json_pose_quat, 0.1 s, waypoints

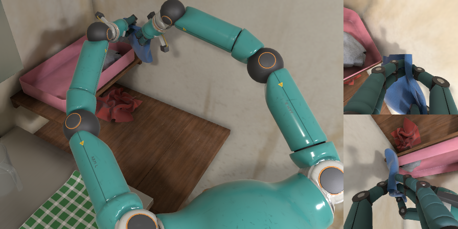R 722 34 1225, 67 21 -71, -30 95 0, 2, tips 0 -24 144, 12 -5 144, -12 -4 144. L 805 65 1229, 74 -53 -40, -9 -68 73, 2, tips 0 24 144, 12 5 145, -12 5 144. Base. Camera -292 289 1848, 69 -25 -68, -32 -95 2
{"right": {"position": [0.722, 0.034, 1.225], "rotation": [0.374, -0.140, 0.915, 0.060], "gripper": 0.002, "thumb": [0.000, -0.024, 0.144], "index": [0.012, -0.005, 0.144], "middle": [-0.012, -0.004, 0.144]}, "left": {"position": [0.805, 0.065, 1.229], "rotation": [0.382, 0.828, 0.126, 0.391], "gripper": 0.002, "thumb": [0.000, 0.024, 0.144], "index": [0.012, 0.005, 0.145], "middle": [-0.012, 0.005, 0.144]}, "base": [0.000, 0.000, 0.000]}

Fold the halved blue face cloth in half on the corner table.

{"right": {"position": [0.723, 0.034, 1.225], "rotation": [0.373, -0.140, 0.915, 0.059], "gripper": 0.000, "thumb": [0.000, -0.022, 0.144], "middle": [-0.012, -0.005, 0.144]}, "left": {"position": [0.807, 0.065, 1.229], "rotation": [0.380, 0.829, 0.128, 0.390], "gripper": 0.000, "thumb": [0.000, 0.013, 0.141], "index": [0.012, 0.011, 0.141], "middle": [-0.012, 0.011, 0.141]}, "base": [-0.018, 0.019, -0.054]}
